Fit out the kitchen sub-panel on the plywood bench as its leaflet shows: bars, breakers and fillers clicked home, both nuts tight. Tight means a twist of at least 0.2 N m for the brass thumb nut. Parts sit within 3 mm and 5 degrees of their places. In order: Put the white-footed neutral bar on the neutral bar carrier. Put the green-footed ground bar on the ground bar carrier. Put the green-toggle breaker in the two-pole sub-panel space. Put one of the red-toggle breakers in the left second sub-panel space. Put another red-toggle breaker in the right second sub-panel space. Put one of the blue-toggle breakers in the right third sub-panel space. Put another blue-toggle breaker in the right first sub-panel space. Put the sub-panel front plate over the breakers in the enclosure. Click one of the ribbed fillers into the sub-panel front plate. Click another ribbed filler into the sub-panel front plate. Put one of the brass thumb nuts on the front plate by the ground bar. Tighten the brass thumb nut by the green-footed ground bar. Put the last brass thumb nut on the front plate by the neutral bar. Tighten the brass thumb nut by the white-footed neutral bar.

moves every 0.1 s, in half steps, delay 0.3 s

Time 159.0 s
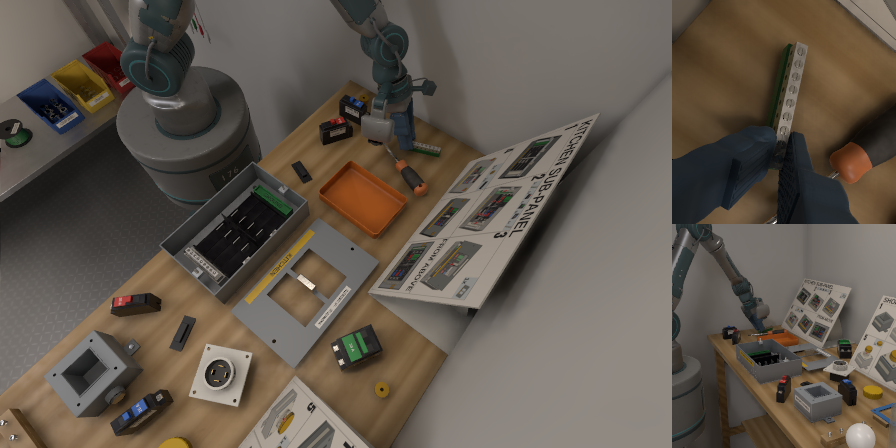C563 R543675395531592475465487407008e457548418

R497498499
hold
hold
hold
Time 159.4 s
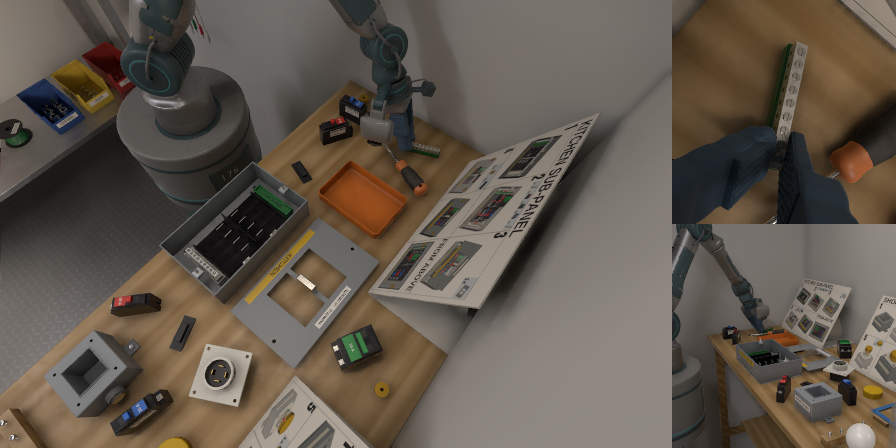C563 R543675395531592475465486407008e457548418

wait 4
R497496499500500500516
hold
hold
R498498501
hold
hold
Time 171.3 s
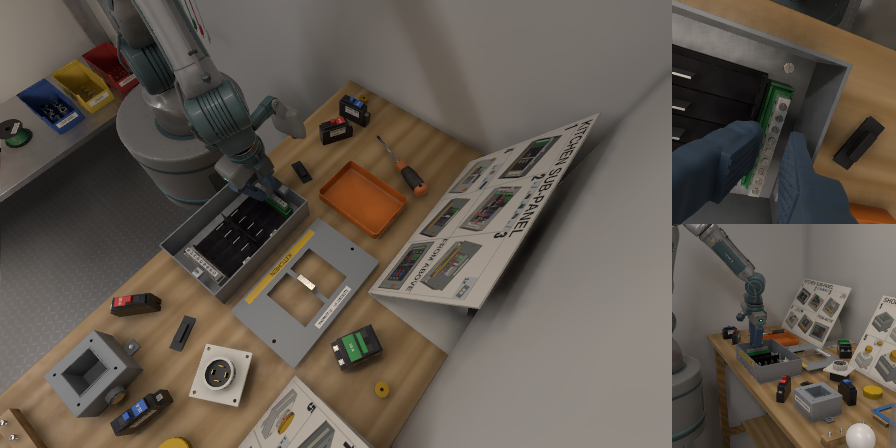C563 R463662359511599513560483578018e414534407

R552494384498394501535
R554498379498392501500
R554500379497392499500
R554500379495390498500
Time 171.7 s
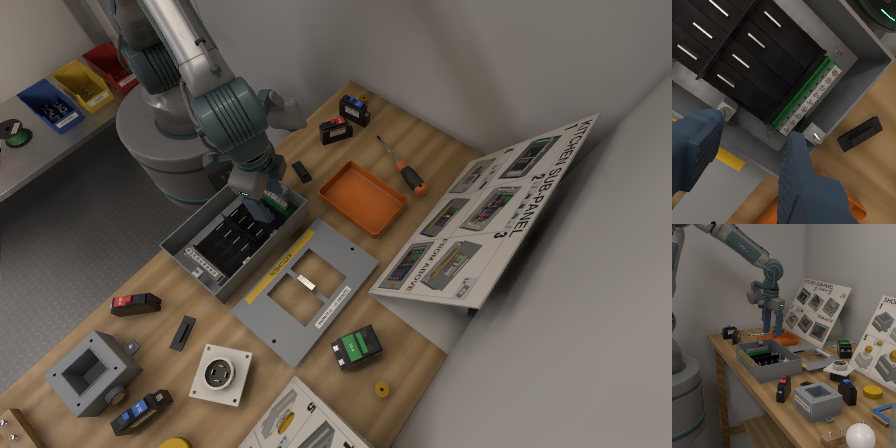C563 R471651344503599516518484597057e421537398

R556500378495390498500
R557500377496390497500
R557500377496392497500
R556500378496392497500
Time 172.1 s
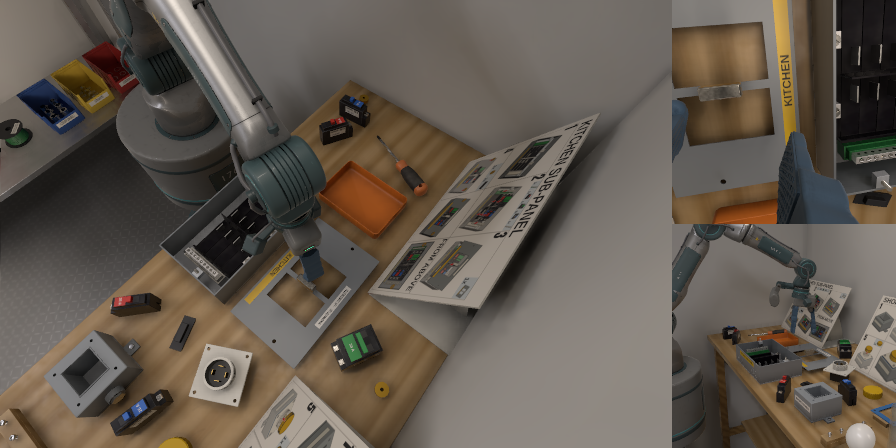C563 R484651315490599512435485575067e438552375

R554504383496396497500
R550510392498406497500
R538522420498430497500
R525532450496454497500
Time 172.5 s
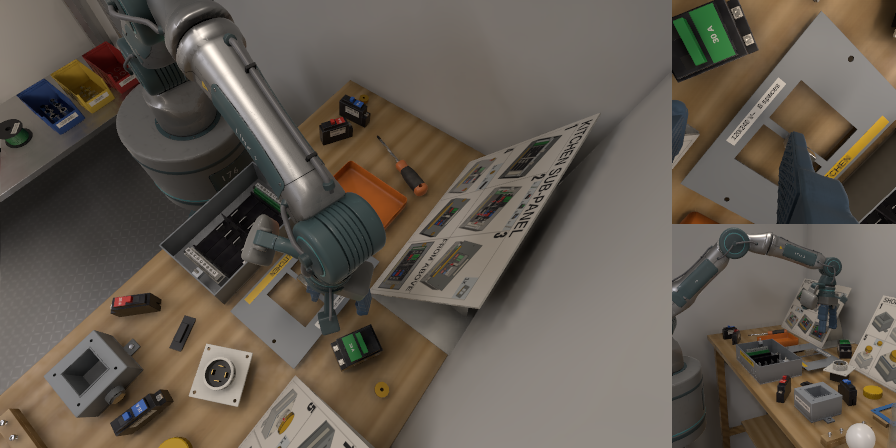C563 R496651290487599502401486506067e449570360

R512530477496476497500
R505522493
R500512500
hold
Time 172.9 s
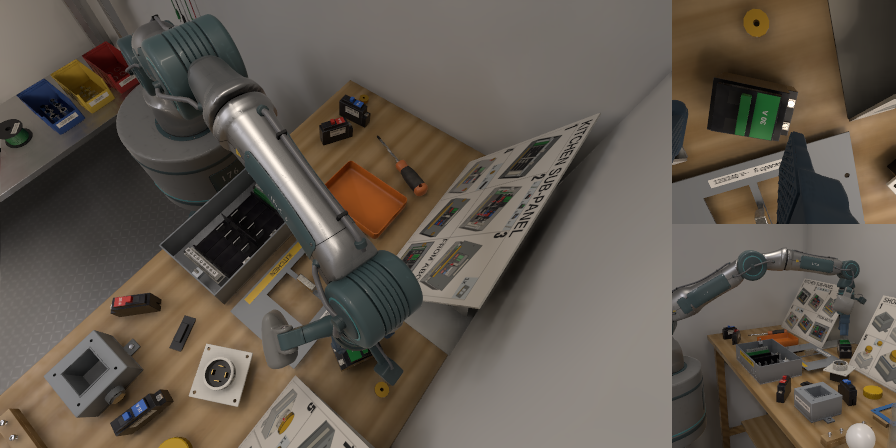C563 R503656275488599497407488464067e453582353

hold
hold
hold
R500498504
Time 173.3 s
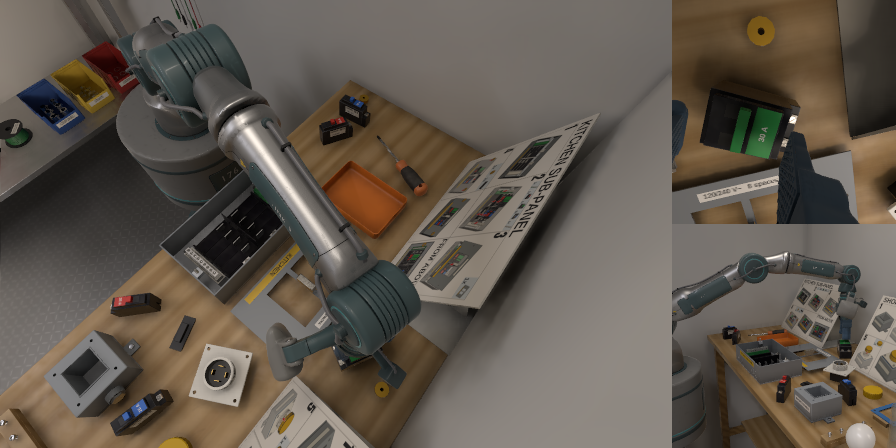C563 R504659274489599496409489461067e454584352

hold
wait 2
R498510505
R498522505
R498532505
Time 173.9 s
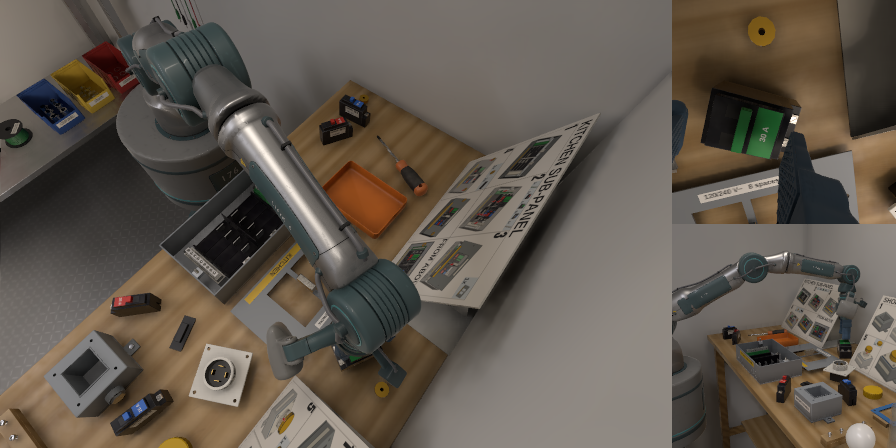C563 R504659274489599496409489461067e454584352

R500532504500498500500
R500522504
R502510503
R502502503
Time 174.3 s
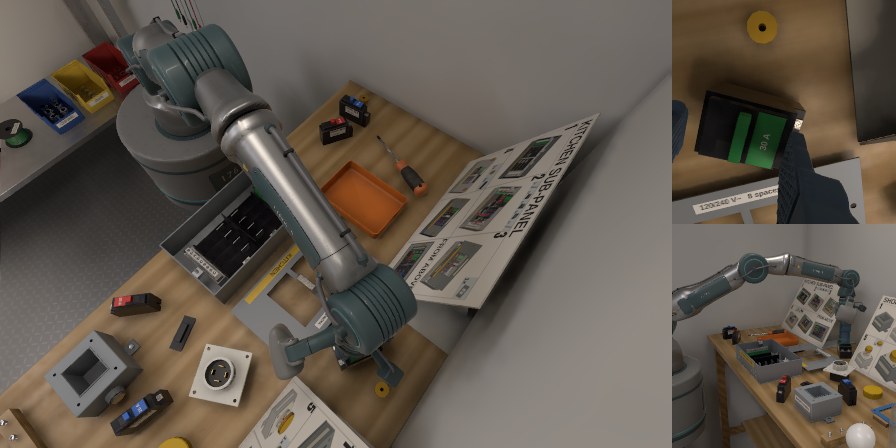C563 R504665274489599496409489461067e454584352

hold
hold
R502502503500500500477
hold
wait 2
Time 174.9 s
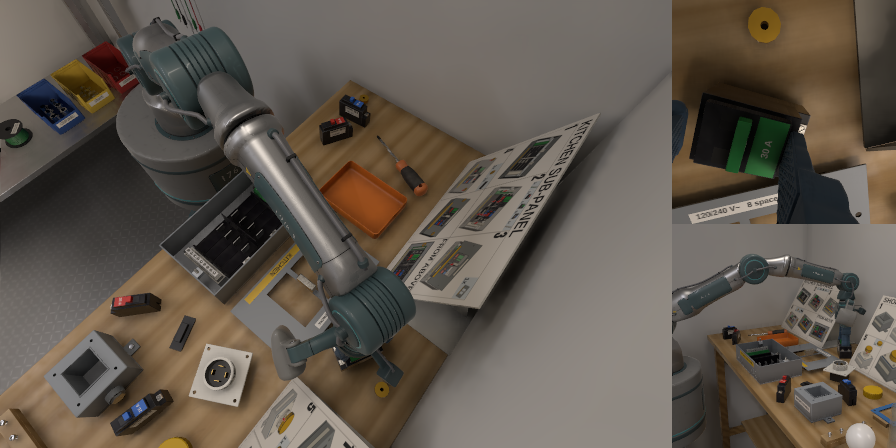C563 R504667274489599496409488460067e454585352

hold
hold
hold
hold
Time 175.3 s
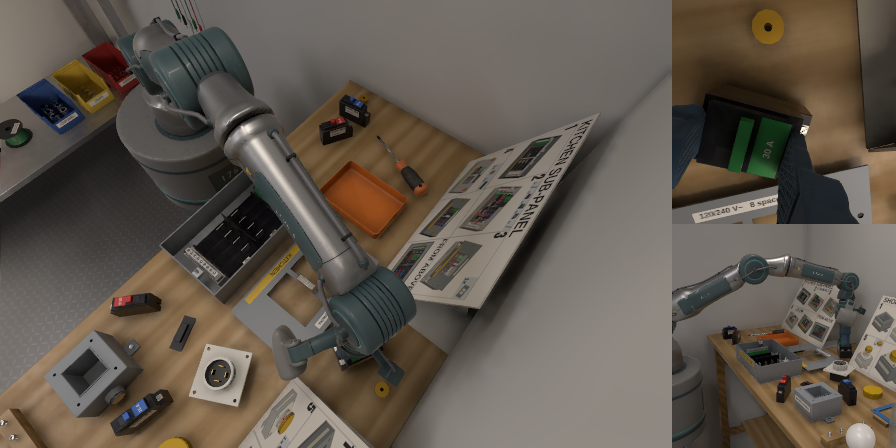C563 R505666275490599496409490460056e454585352

R497490502
R497472502
R499436503
R498406508498502501500
R493392516500510500500
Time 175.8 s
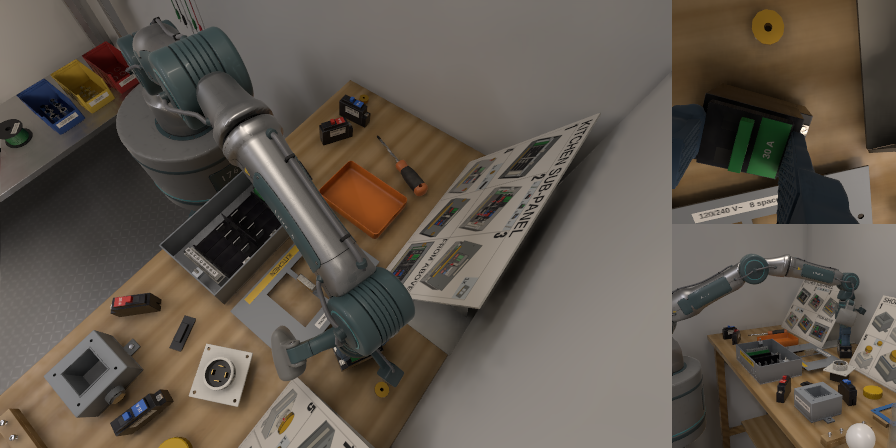C563 R504666274489599496409489460056e454585352

R485400527500524500500
R473426547499548498500
R461456570500570500500
R451478589502588499500
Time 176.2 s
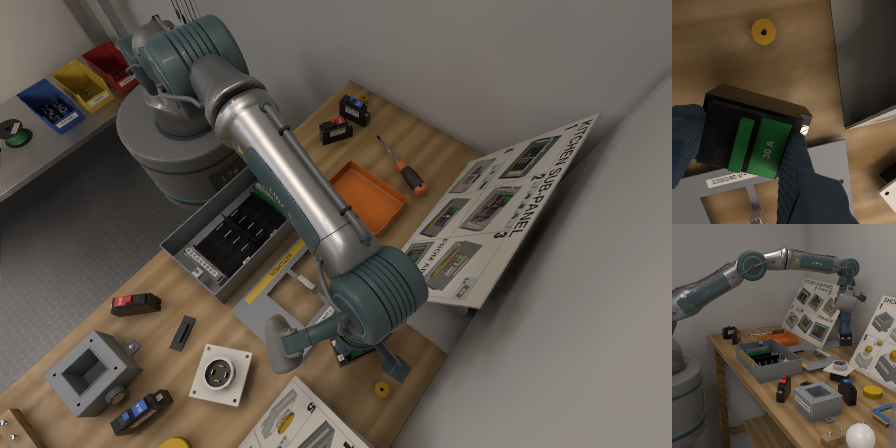C563 R503648276489599496407488465056e453579355

R447490598502598499500
R443494603502604499500
R443494603502606499500
R444496602501606497500
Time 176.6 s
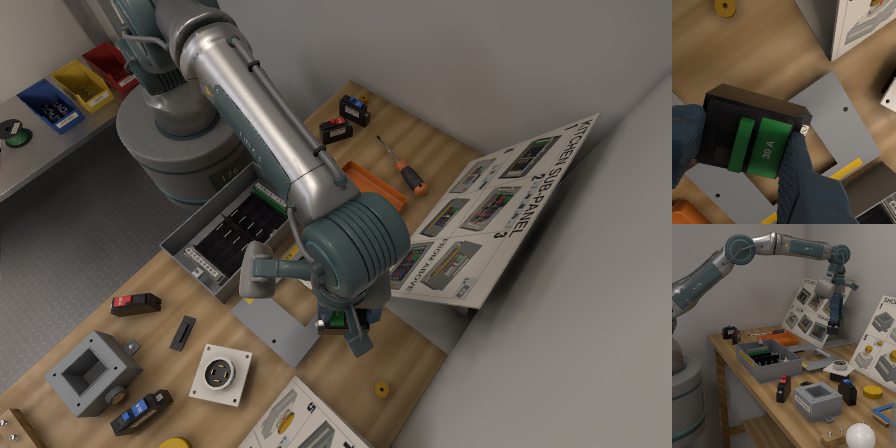C563 R495640290489599501402489518056e444561367

R444496602502606499500
R444496602502606499500
R446496601502604499500
R445496599500604500500
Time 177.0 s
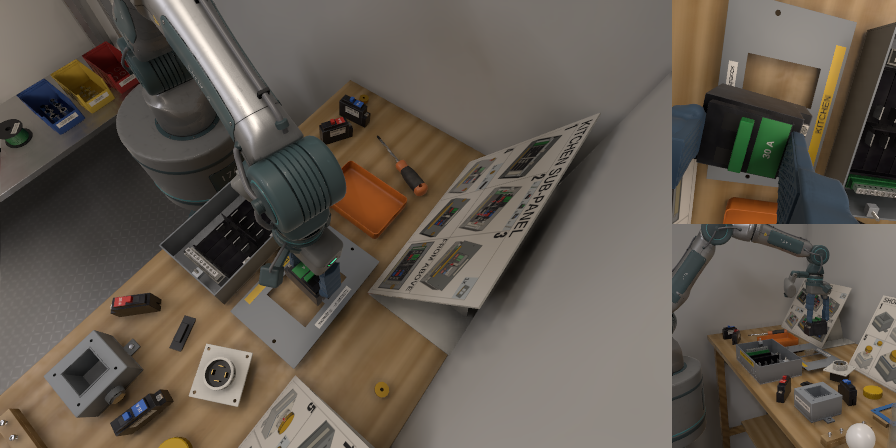C563 R483640311494600508442490581056e432546382

R446498596500602500500
R452504586500592500500
R460512572500576500500
R472524548500552500500
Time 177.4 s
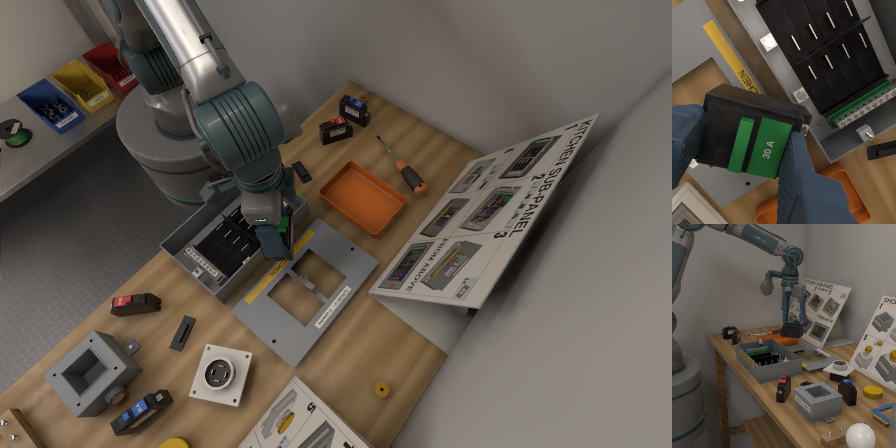C563 R473640329500600510505490599056e422538395

R485530527500530500500
R494526510
R497516504
R497506504
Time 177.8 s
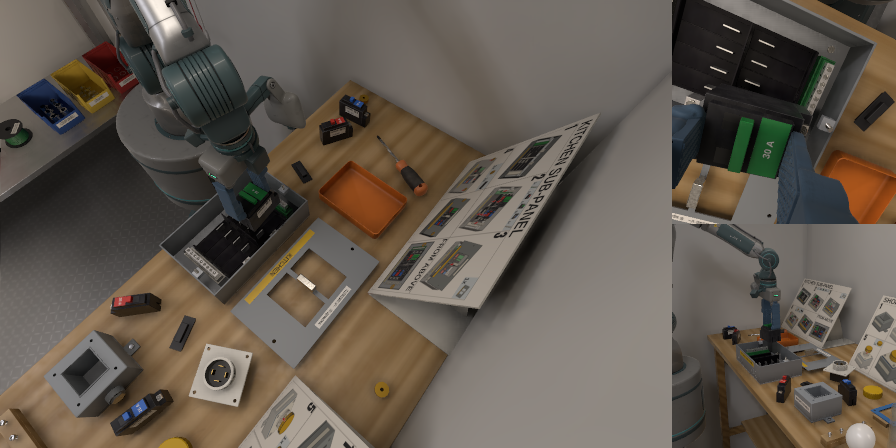C563 R464644345505600507559491580056e413533408

hold
hold
hold
R500502500
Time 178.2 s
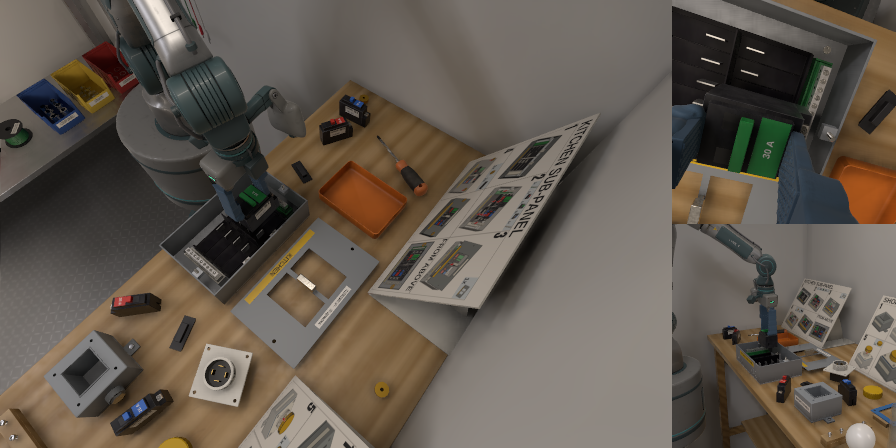C563 R463648346505600507562491578056e413534407

R502508499500502500500
R502516499
R500520500
R500522500
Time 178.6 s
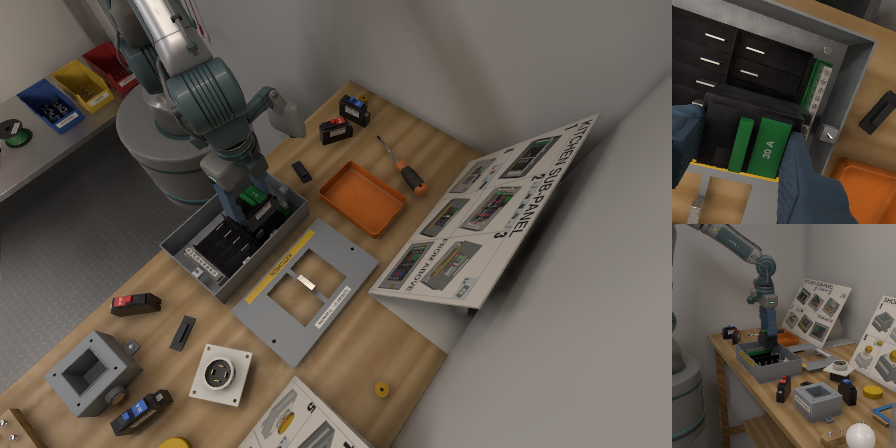C563 R463649345505600507562491578056e414534407

R500520500
R498520501
R498520501
R498522501
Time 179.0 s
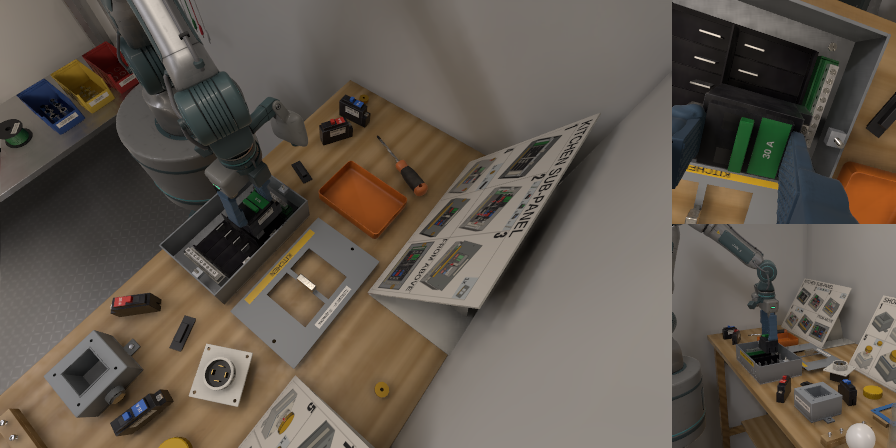C563 R464653345505600508562491578056e415534404

R498522501
R498520501
R498518501
R498518501
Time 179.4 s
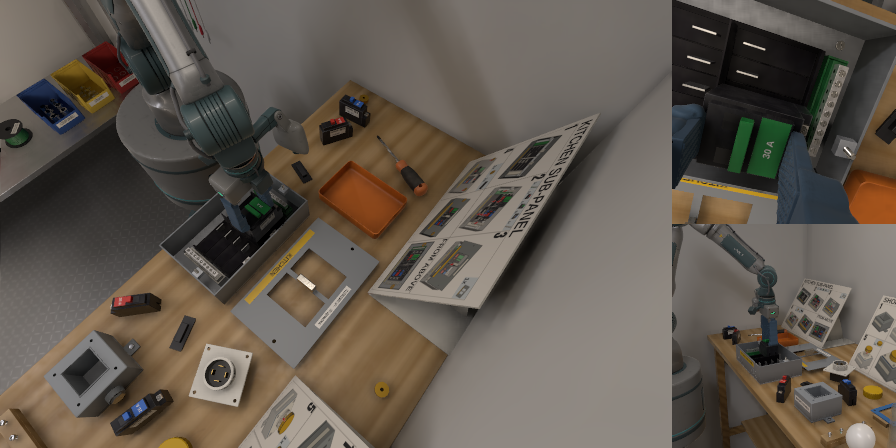C563 R464659345505600508562491578056e418535401

R499518503
R501518502
R500520500
R500520500
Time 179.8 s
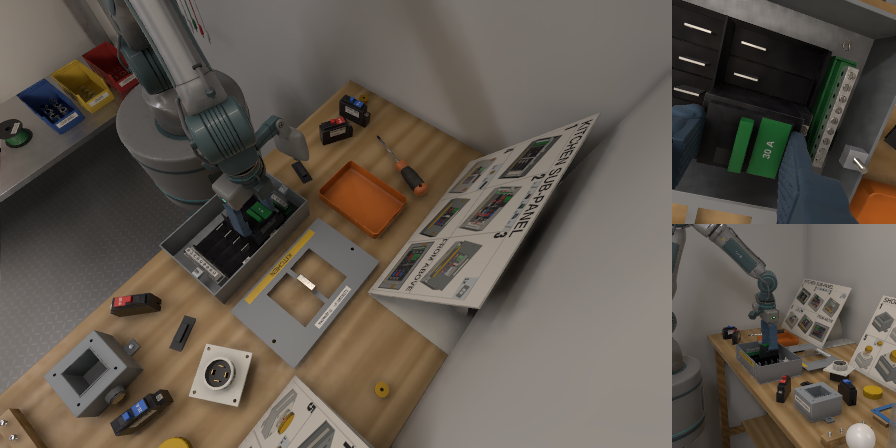C563 R463662345505600507562491578056e419536399

R500518500
R500506500
R500496500
R500494500
hold
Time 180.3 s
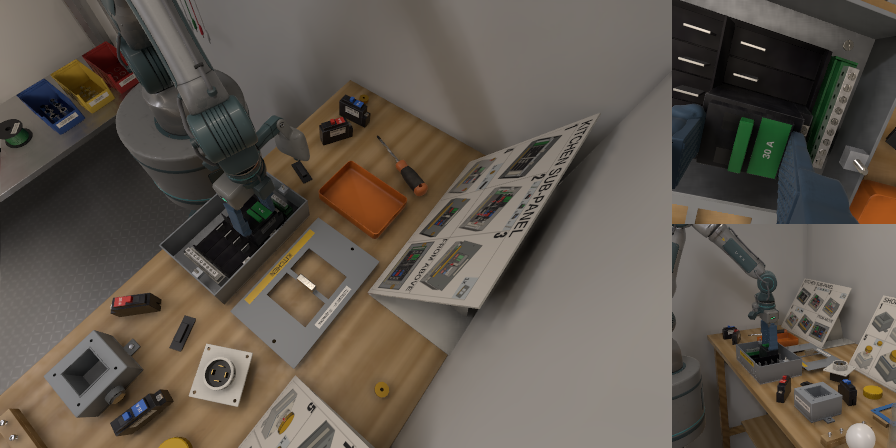C563 R463663345505600507562491578056e419536399

hold
R499496503500500500500
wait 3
R498496501500500500510
R498496501499500498506
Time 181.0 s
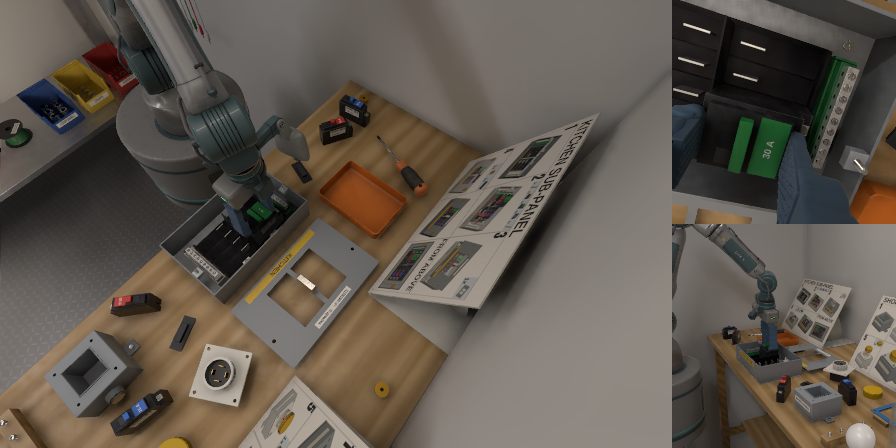C563 R463663345505600507562491578056e419536399

R500496500501500497500
hold
hold
hold
hold
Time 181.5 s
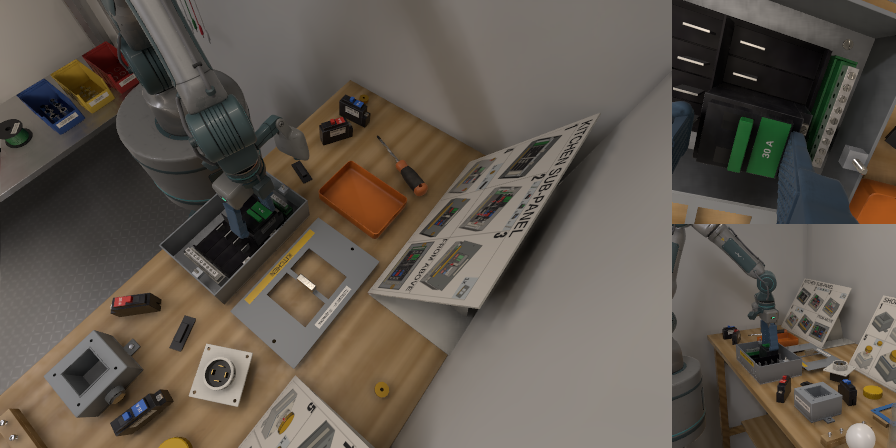C563 R464663345506600507562490578062e419536399

hold
R498488501
R500476504
R506460515500502500500
R517450531500506500505
R537456558500512500500
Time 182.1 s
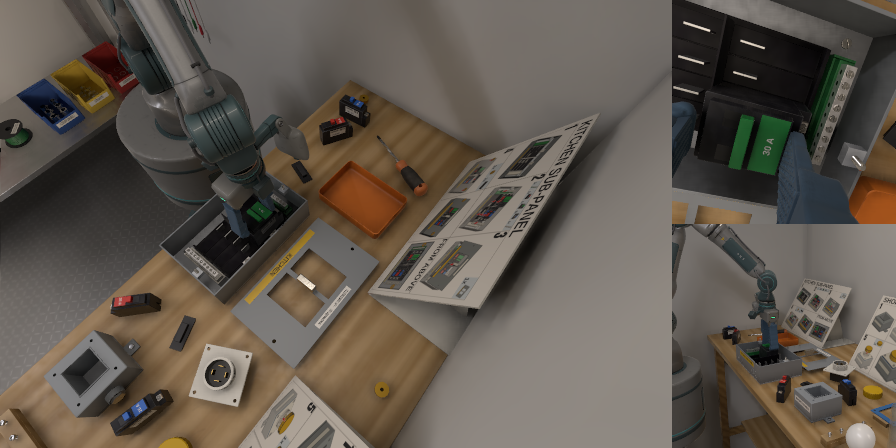C563 R464661345506600508562490578062e418536400

R556468584500518500500
R568484602500524500500
R574494612502526499500
R576498616503526498500
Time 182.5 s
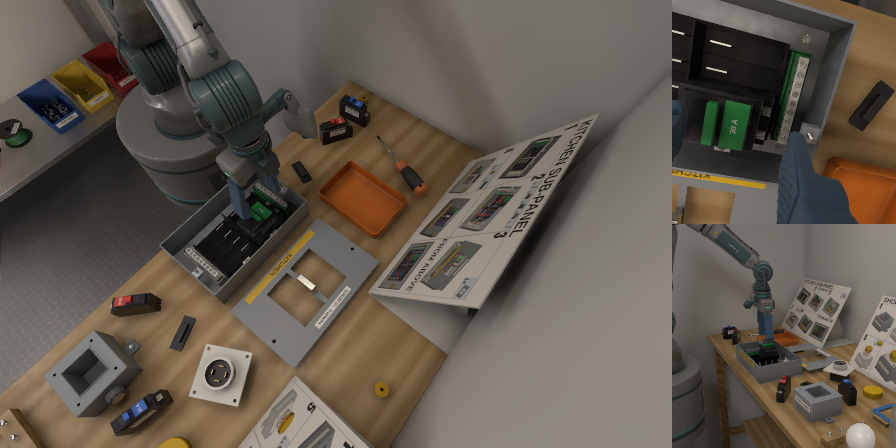C563 R469653353506600507567491574067e415534407

R576500616503526498500
R576498616503526496500
R575498614503526496500
R573502611503526496500
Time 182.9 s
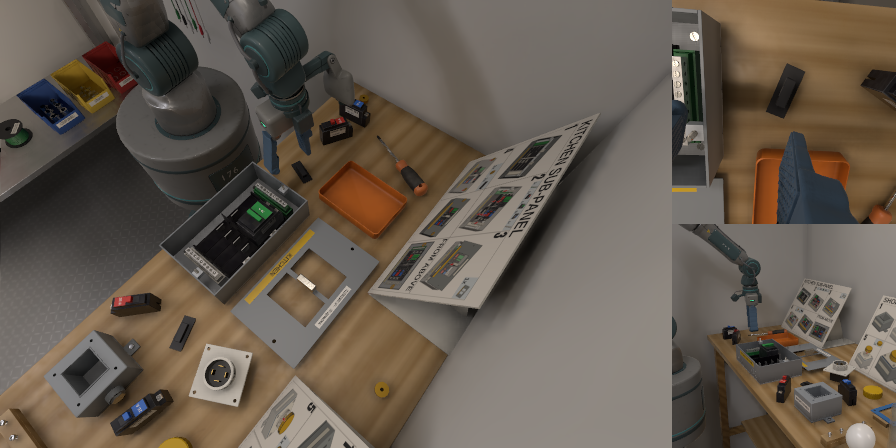C563 R484652376507600505580491560067e415533415

R566508603503524496500
R551520579503518496500
R534528552503512498500
R516528525503506498500
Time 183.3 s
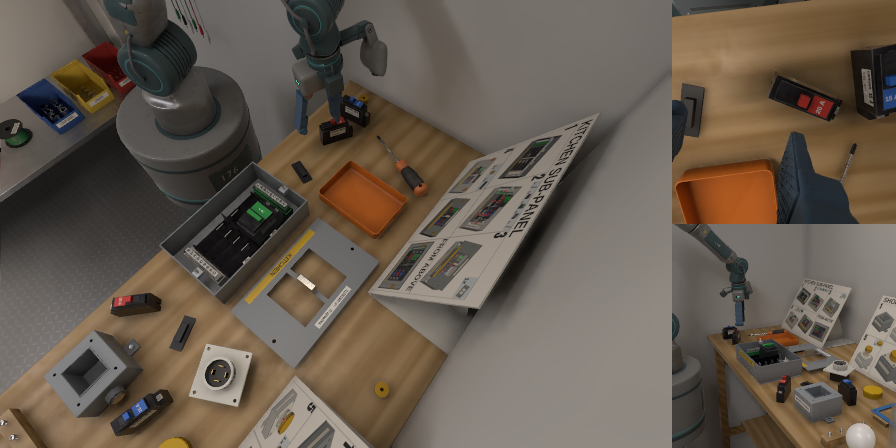C563 R501653402509600503590491542067e420533419

R505522509
R497512502
hold
hold
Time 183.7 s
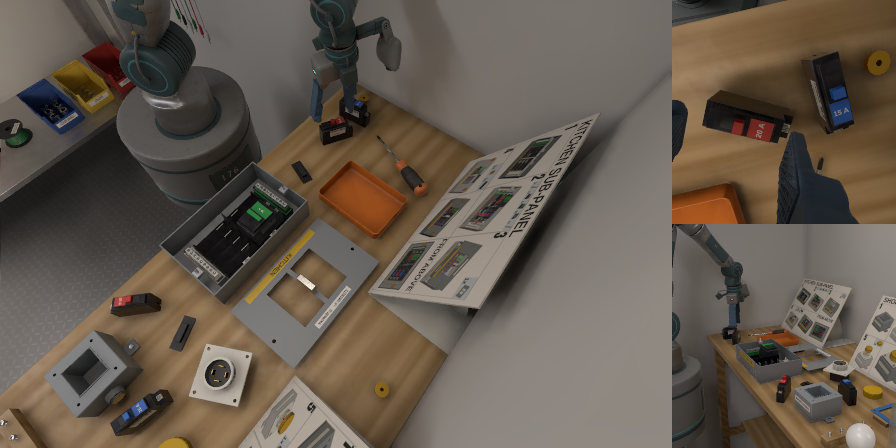C563 R506658409509600503593490537067e426534420

hold
hold
hold
R496498497
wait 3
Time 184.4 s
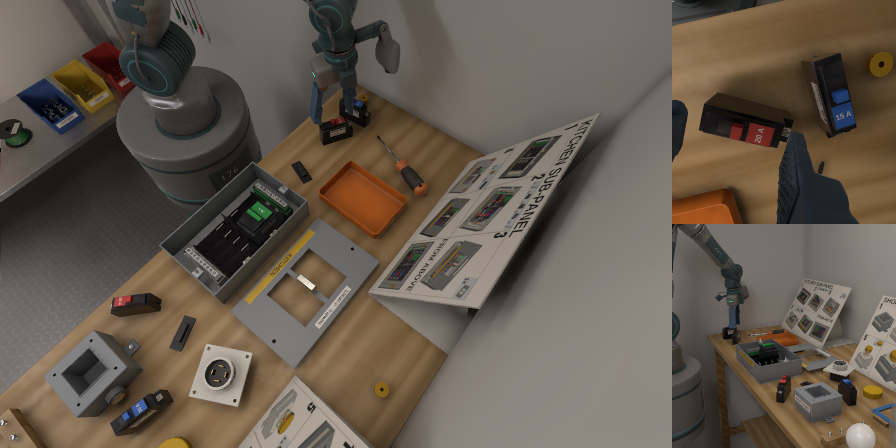C563 R506659409510599504592489537067e427535420

R497510499
R495522498
R495532498
R495532498
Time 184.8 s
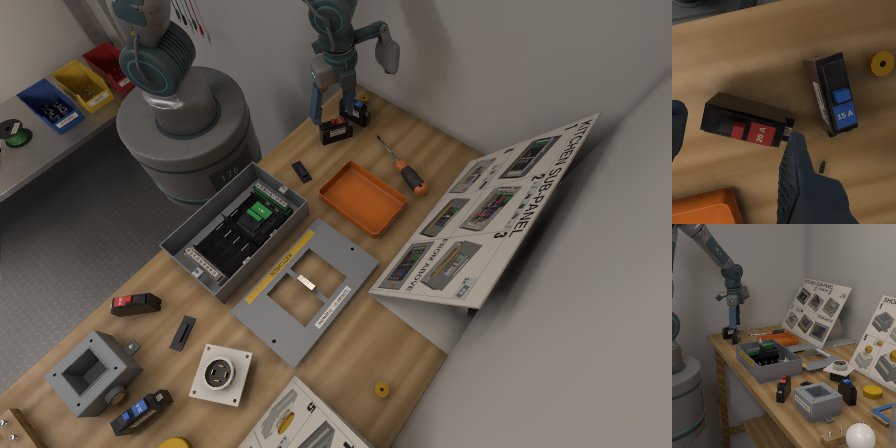C563 R506659409510599504592489537067e427535420

R496522500
R496510500
hold
R495502498
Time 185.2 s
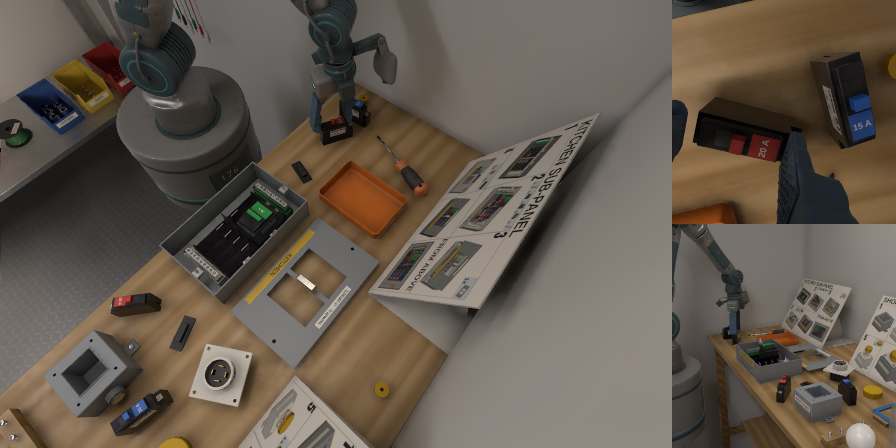C563 R505666408510599504592489537067e430536419

R495502498500500500477
hold
hold
hold
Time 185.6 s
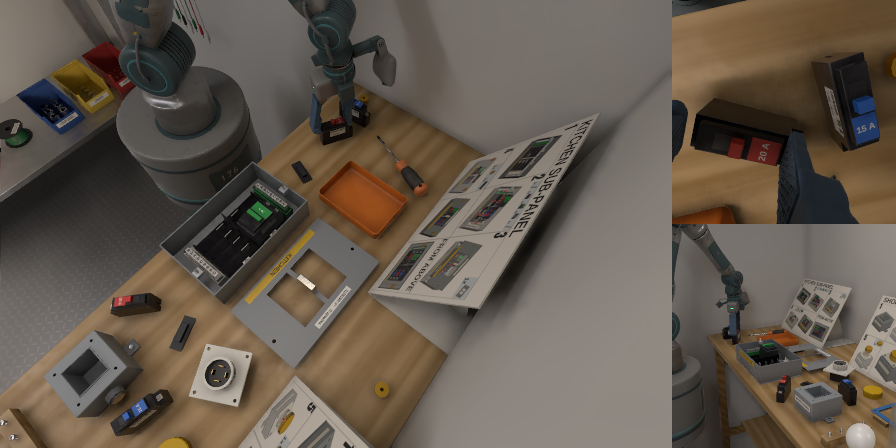C563 R505666408510599504592489537067e431536419

hold
hold
R498488501
R498466501
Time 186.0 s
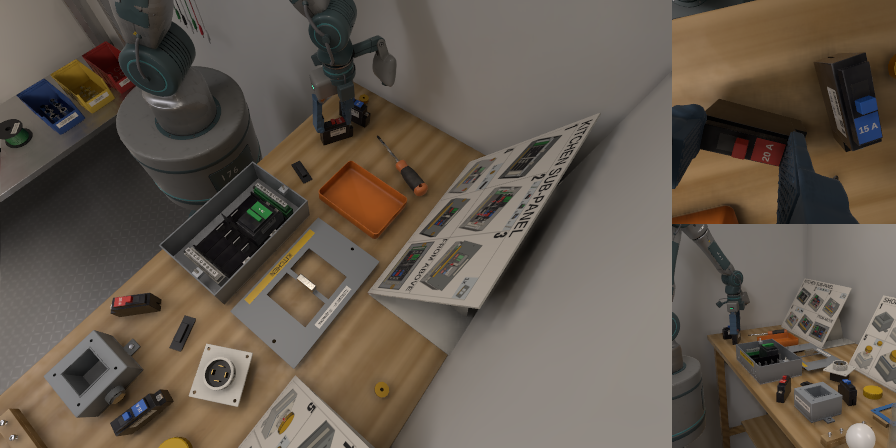C563 R505666408509600503593491537056e431536419

R496428500
R494398497
R483392486500496500500
R469408469500490500500
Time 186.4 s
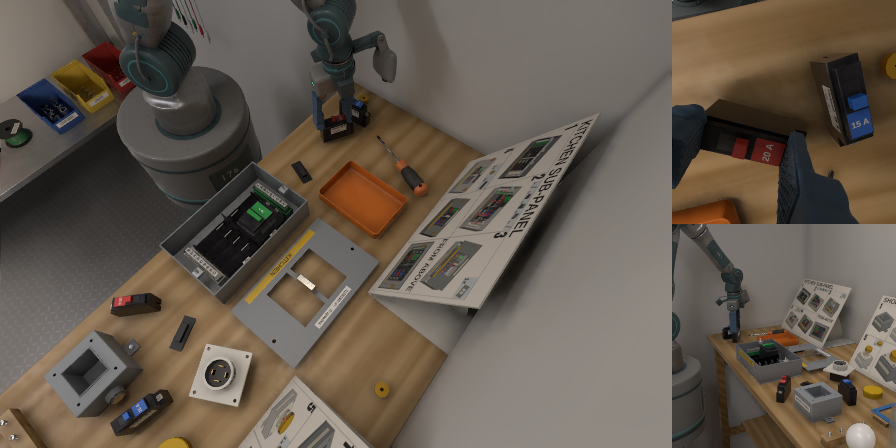C563 R505662408510599504592489537056e429535419

R447440442501484502500
R428468419499480503500
R414488403499476503500
R407494398497474502500
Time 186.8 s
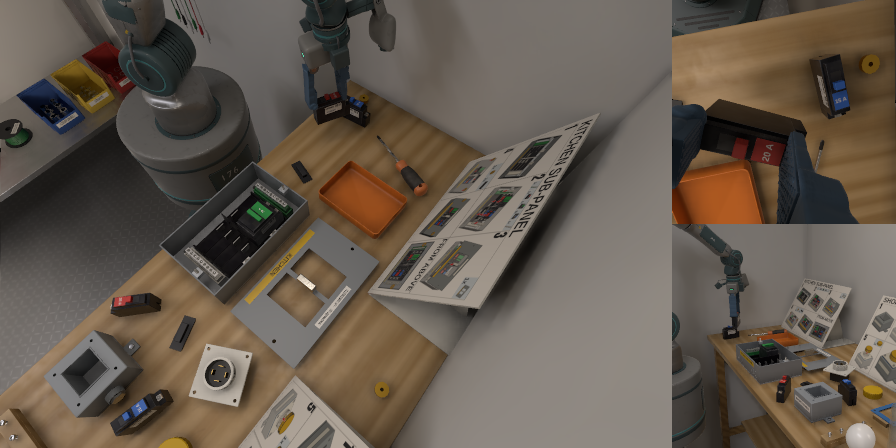C563 R499641402510599505590489543056e412532421

R406498397497474502500
R406500397497472504500
R406500397496472505500
R407500398496474505500
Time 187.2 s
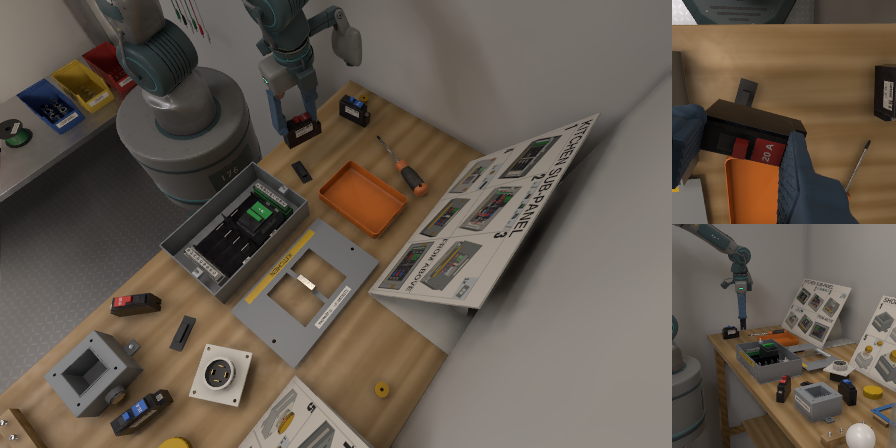C563 R484640384510599507582488556056e405532422

R414504406497476504500
R425512418497478504500
R446526443497484504500
R467534466497490502500
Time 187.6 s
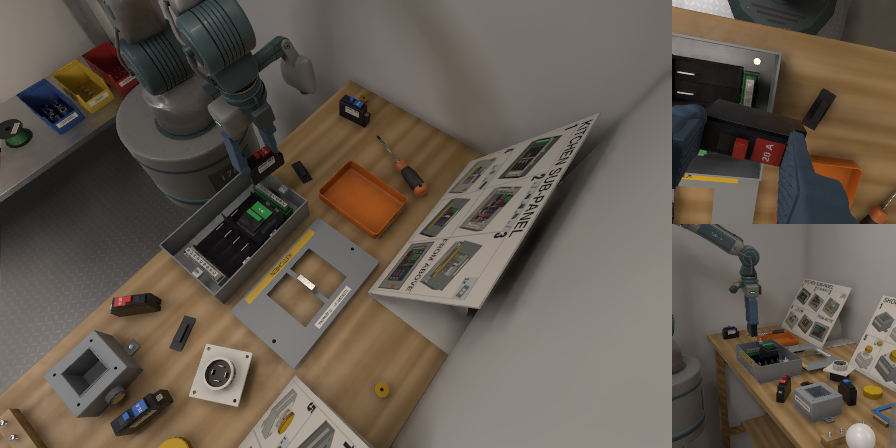C563 R463640360508599508568489572056e405532420

R485532485
R495520496
R498510501
hold
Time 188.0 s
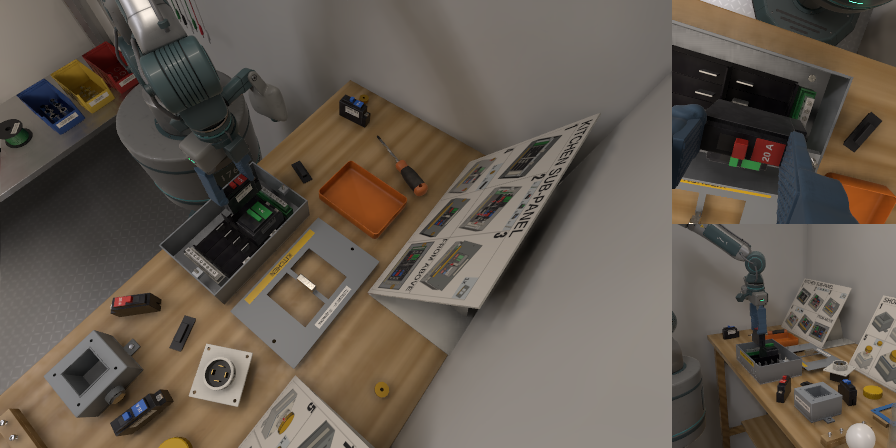C563 R455646351506599508562490578056e407532415

R499498503
hold
hold
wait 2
R499498503
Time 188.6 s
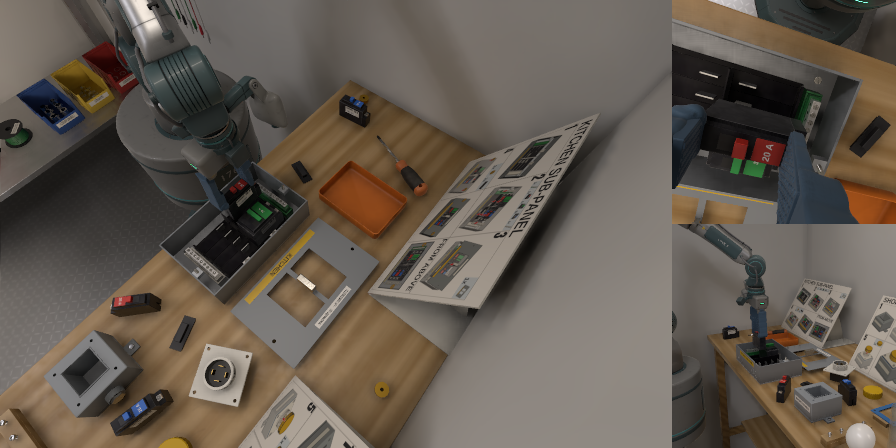C563 R455648351506600507562490578056e408532414

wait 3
R501502502
R502508503
R500516504
R499520503498500501500
R501522502
R501522502
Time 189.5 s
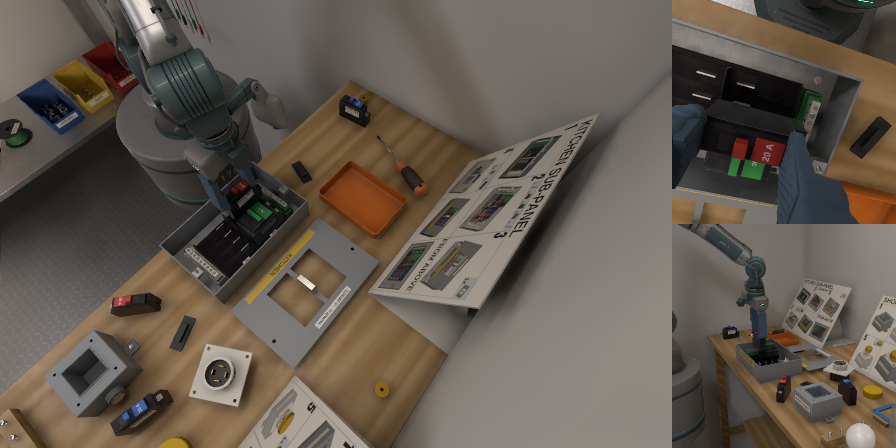C563 R456650352506600507562491578056e409532413

R498522501
R497522499
R497522499
R500520500
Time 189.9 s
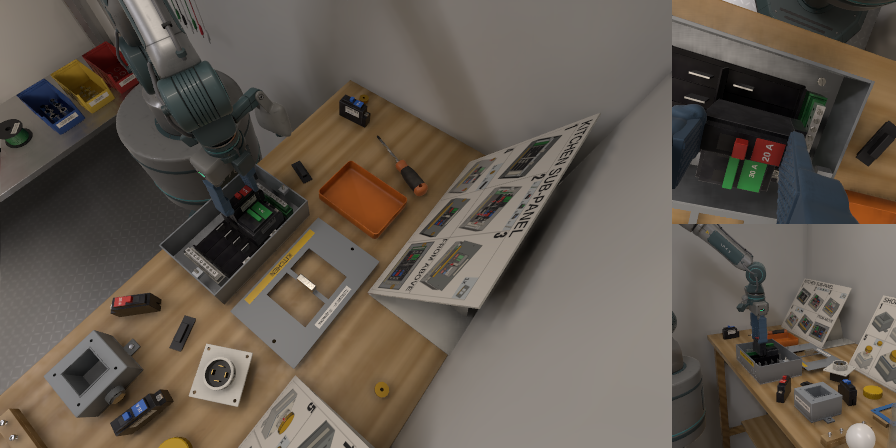C563 R456655352505600507562491578056e410533411

R500520500
R498520501
R498520501
R501518502
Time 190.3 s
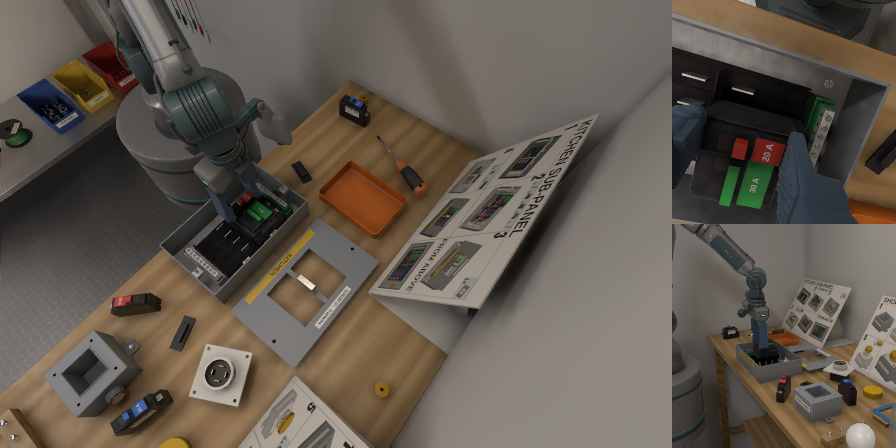C563 R456660351505600507562491578056e412533407

R501518502
R501520502
hold
R501518502
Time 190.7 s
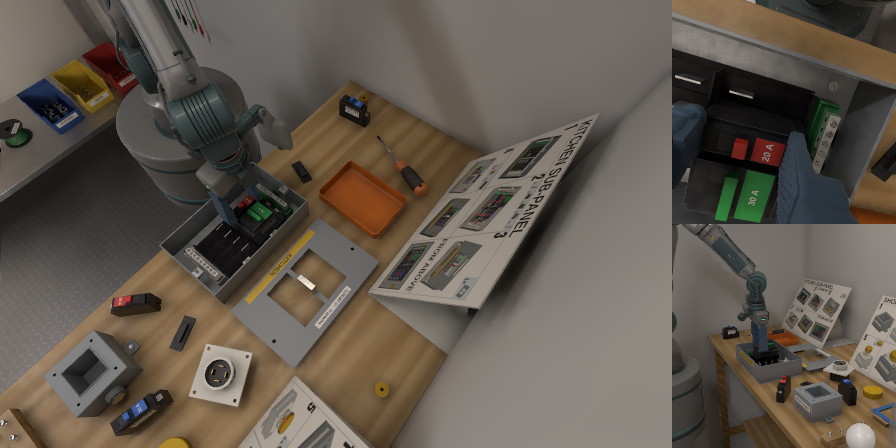C563 R456663351505600507562491578056e414534405

R501508502
R501498502
R501494502
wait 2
R499496503
